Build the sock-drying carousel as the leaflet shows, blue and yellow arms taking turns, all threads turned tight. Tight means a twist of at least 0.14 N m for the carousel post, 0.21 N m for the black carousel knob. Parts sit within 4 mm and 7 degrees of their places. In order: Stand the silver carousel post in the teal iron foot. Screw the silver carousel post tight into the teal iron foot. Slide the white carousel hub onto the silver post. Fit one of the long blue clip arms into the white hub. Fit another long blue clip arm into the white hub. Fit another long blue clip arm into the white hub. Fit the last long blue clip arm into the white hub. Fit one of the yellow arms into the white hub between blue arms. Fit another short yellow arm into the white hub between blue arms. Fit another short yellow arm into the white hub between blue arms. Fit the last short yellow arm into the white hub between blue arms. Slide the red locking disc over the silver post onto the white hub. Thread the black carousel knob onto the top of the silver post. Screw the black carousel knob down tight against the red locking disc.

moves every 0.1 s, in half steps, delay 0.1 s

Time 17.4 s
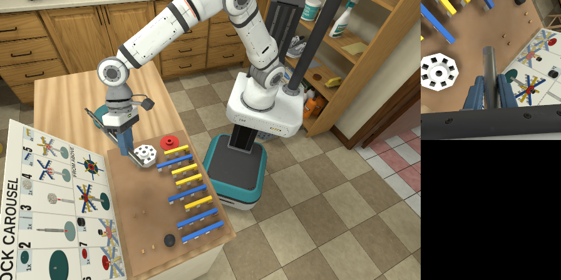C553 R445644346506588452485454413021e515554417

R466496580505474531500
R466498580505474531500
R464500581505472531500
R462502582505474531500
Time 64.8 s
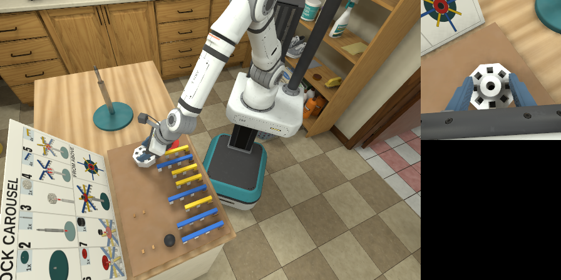C553 R450670361439579502504500600054e527553405

R500500500500500500460
R500500500500500500460
R500498500500500500460
R500498500500500500460
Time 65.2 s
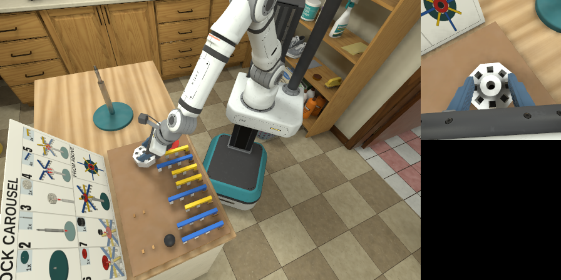C553 R450670361439579502503500600047e527553405

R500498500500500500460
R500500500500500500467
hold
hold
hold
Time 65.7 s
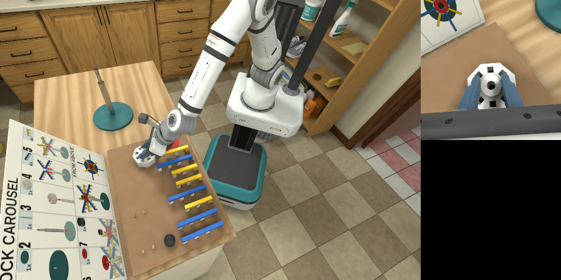C553 R450670361439579502504500600031e527553405

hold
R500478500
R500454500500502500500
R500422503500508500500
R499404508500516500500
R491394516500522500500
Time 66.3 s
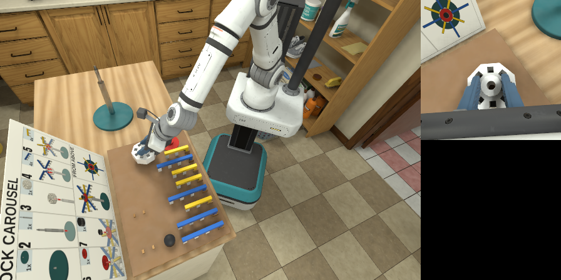C553 R450662361439579503506500600032e530550408

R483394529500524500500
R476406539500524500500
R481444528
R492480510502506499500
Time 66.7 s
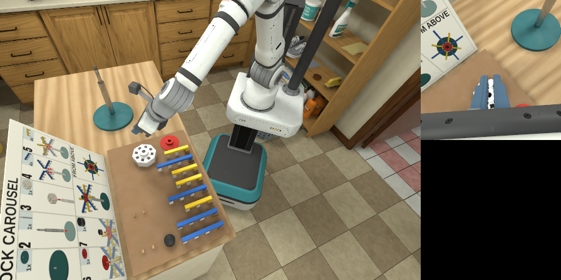C553 R447641366440579513521500598003e536544416

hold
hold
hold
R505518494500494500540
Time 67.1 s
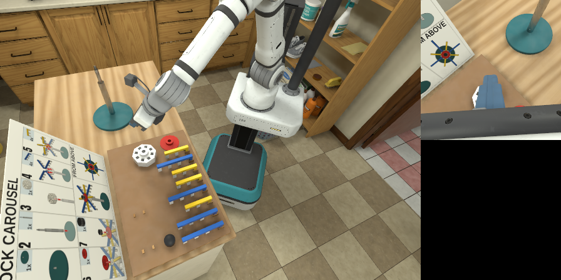C553 R446639367441579515523500597000e536544416

R511538488500488500540
R516560481500484500540
R518566480498480501540
R519566479498480501540
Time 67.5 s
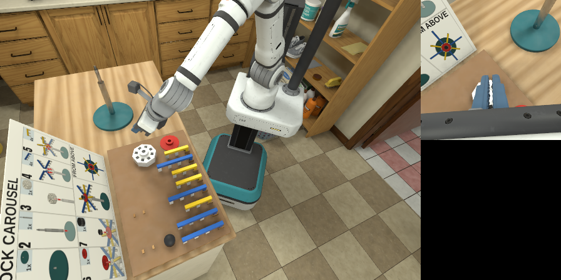C553 R448645366440579511517499599009e535545415

R519558482498482501540
R514546485500488500500
R509534491500492500500
R505520497
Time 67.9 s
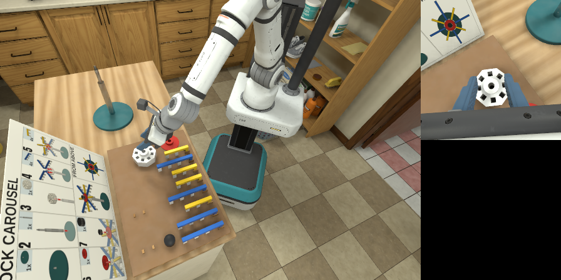C553 R451657362438579503505500600045e533547411

R503510498
hold
hold
hold
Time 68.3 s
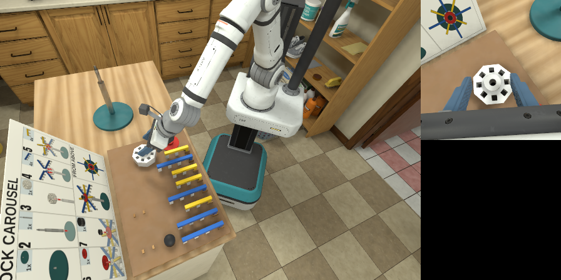C553 R452660361438579502504500600058e532548409

R492512503
R486528505500500500496
R485540503500498500500
R490540502500496500500
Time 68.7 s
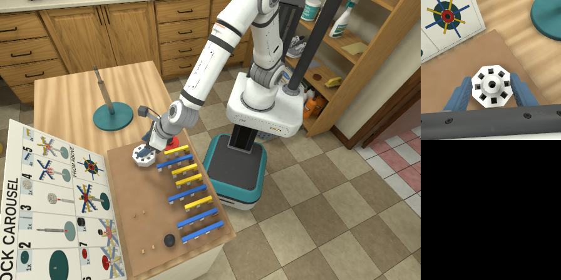C553 R450663362439579502504500600058e531549408

R496532501500496500500
R498524501500496500500
R500514500
hold
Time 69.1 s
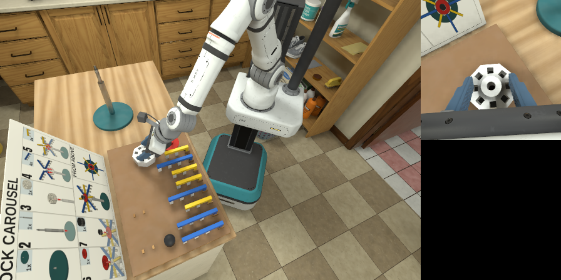C553 R449669362438579500501500600054e527552406

hold
R502498499500500500460
R502498499500500500460
R500500500500500500460
R500500500500500500460
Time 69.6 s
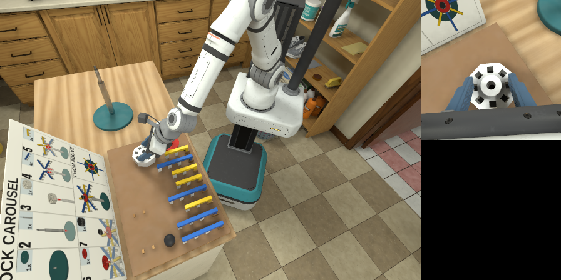C553 R449670362438579500501500600049e527552405

R500500500500500500460
hold
hold
hold
R500478500
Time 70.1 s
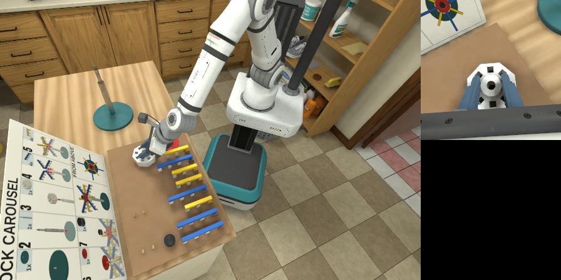C553 R449670362438579500501500600031e527552405

R500452503500502500500
R500422503500508500500
R499406508500516500500
R490394514500522500500
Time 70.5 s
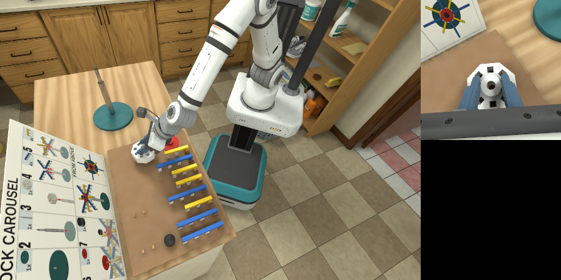C553 R449662362438579502503500600031e530549409

R483392529500526500500
R474396543500528500500
R468402552500528500500
R461406556500528500500
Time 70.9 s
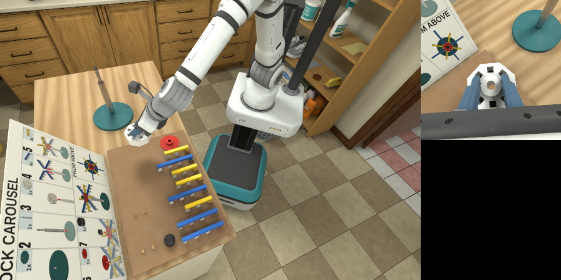C553 R446641367440579512519500598031e536544416

R458408559500528500500
R458410561500528500500
R459412563501528502500
R457418567501528502500
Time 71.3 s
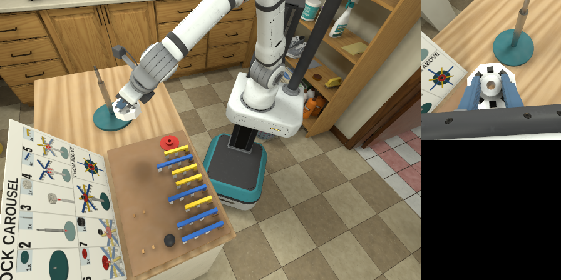C553 R438623378443579523538500593031e537542422

R452430570501528502500
R450456572500526500500
R452478568500520500500
R462492554501514502500
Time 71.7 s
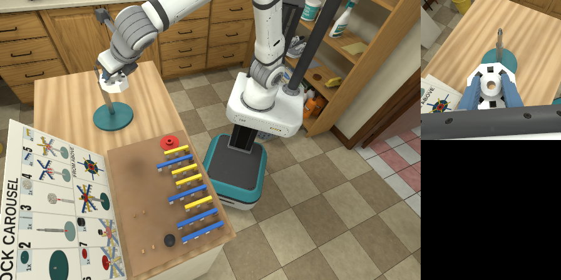C553 R429609392448579533554500584031e534542425

R471496539501508502500
R483500521
R492500510
hold
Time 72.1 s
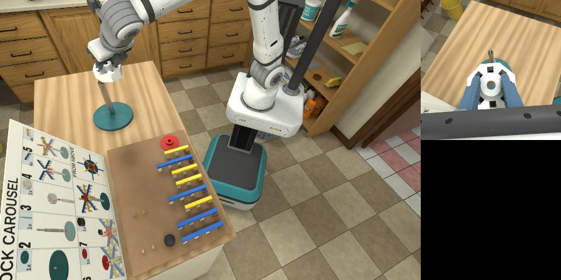C553 R423608401451579537560500580031e530544426

R501498502
R500498500
hold
hold
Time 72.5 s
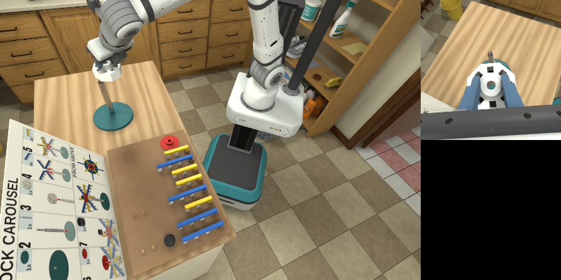C553 R422608401450579537560500580031e530543426

R484500511
R467500526
R452502539
R447500542
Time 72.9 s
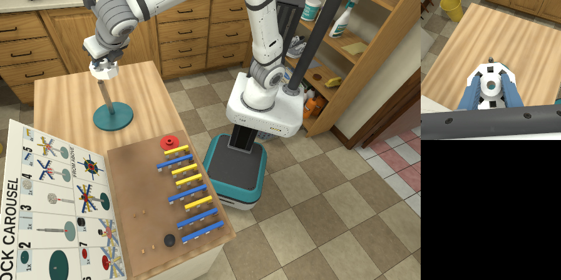C553 R418608404451579537560500580031e528544426

R447500539
R450502537
R465512527
R481520515
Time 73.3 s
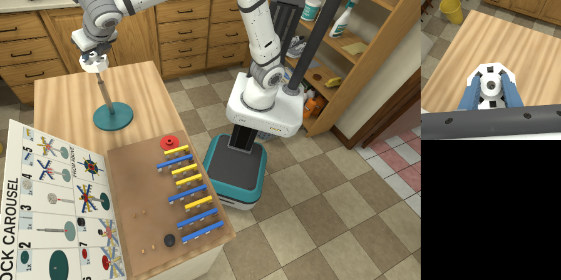C553 R408609412451579537560500580031e522547427

R493520505501500502500
R498516501
R500510500
R500506500
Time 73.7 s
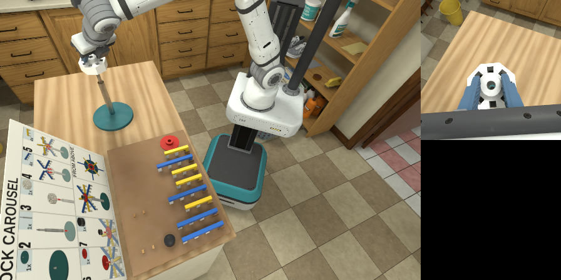C553 R406613413450578537560500580031e520548427

hold
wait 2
R502502499
R503506498
R503510498
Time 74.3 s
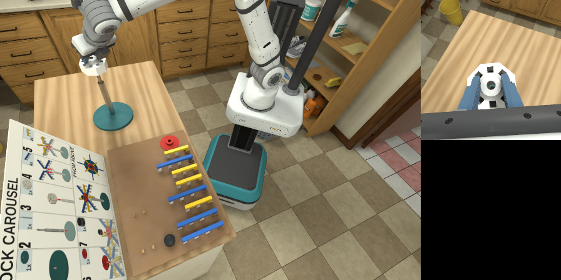C553 R406613413450578537560500580031e519548427

R502512499
hold
hold
hold
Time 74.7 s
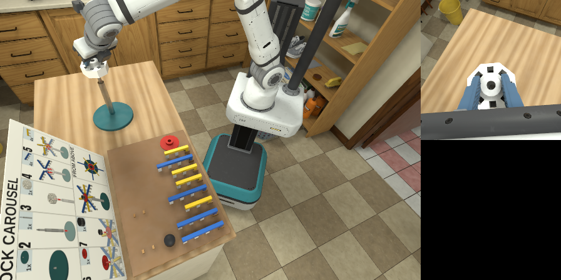C553 R407615413450578537560500580031e519548427

R500518500
R500538500
R500552500
R500548500
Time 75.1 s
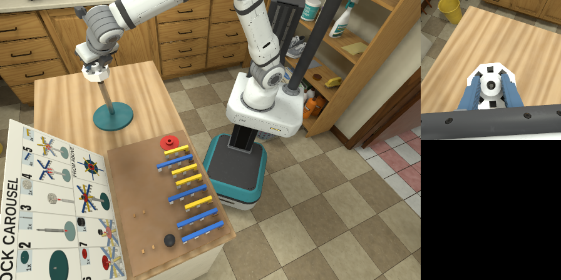C553 R407620413450578537560500580031e518549427

R500542500
R500532500
R500518500
hold
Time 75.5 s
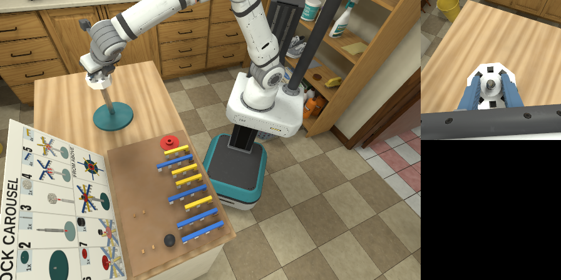C553 R407627413450578537560500580031e516550426

hold
R500508500499500498519
hold
hold
hold
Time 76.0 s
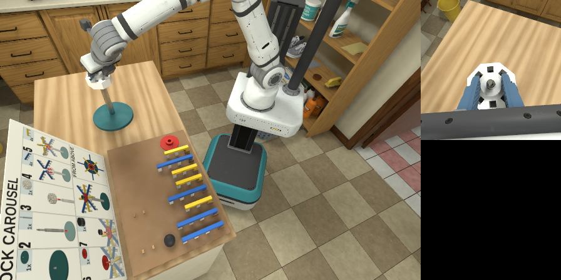C553 R407627413450578537560501580036e517550426

hold
hold
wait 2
R508484494
R520460486
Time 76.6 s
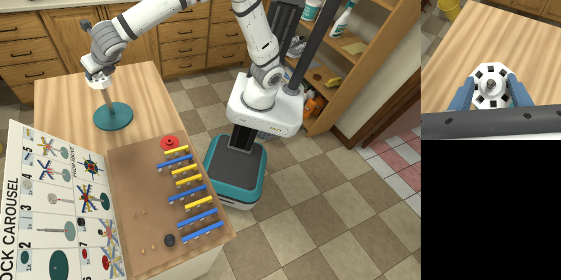C553 R407628413450578537560501580050e517550426

R541444469500496500500
R564446452500492500480
R580460439500482500500
R587474436500472500500
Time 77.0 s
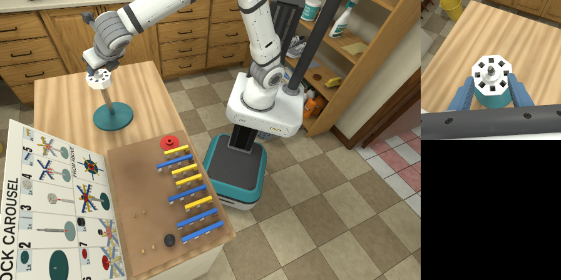C553 R414619407449578536558501582050e524546426

R593486437502466499500
R594494439499466498500
R596500438499466498500
R595508441499466498500
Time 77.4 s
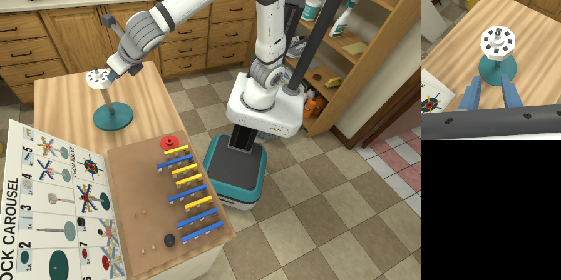C553 R432615394443578525539500592030e539540429

R590526444502466499500
R583548447500466500500
R575568450499466498500
R572576452499466498500
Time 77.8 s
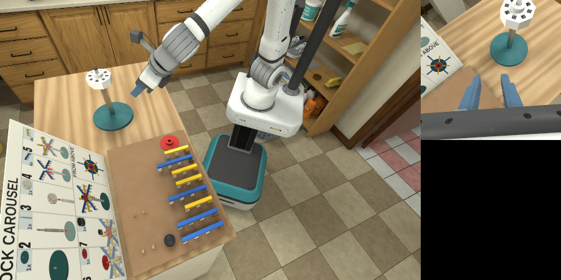C553 R450620383439578511517500599030e550537433

R568580455500466497500
R568582455499466498500
R568582455499466498500
R571580455500466500500
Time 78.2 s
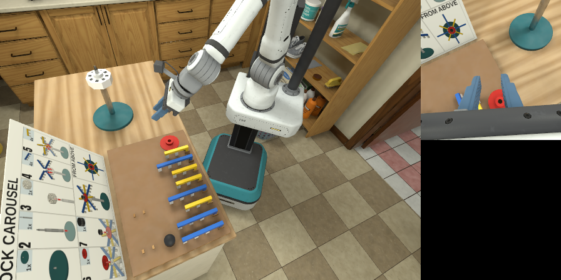C553 R464636374438579496494500600030e552536433

R571580455500468500500
R569578456500468500500
R562570459499470498500
R554560465499474498500
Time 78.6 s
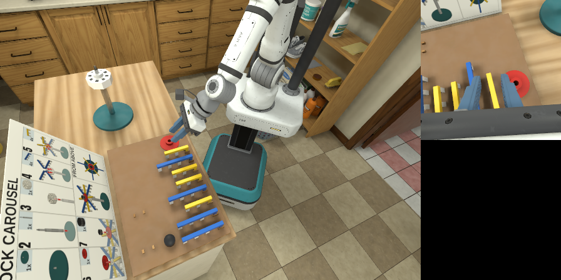C553 R479652365441578483471500596030e551538427

R540546474499482498500
R529534482500488500500
R516518489
R508508494
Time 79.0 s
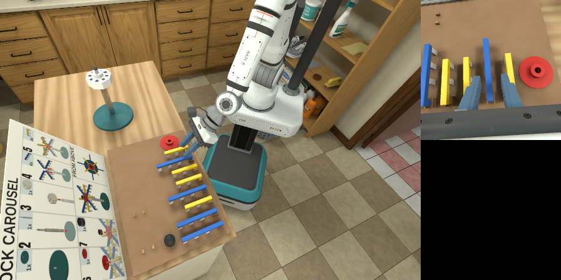C553 R487662359444579475459500591030e549540421

R502502499
hold
hold
hold
R496520498
